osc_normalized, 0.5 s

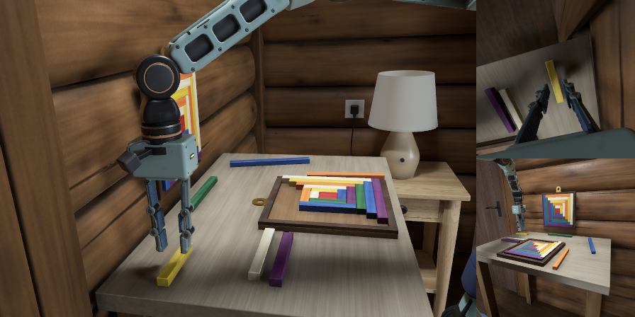R 656 207 57, 0 0 -100, 100 1 0, 32. Base. Camera 375 802 403, 24 -92 -30, -97 -24 -5

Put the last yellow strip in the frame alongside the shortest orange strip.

[-0.003, 0.003, -0.128, 0.000, 0.000, 0.000, 0.53, 0.000, 0.000, 0.000]
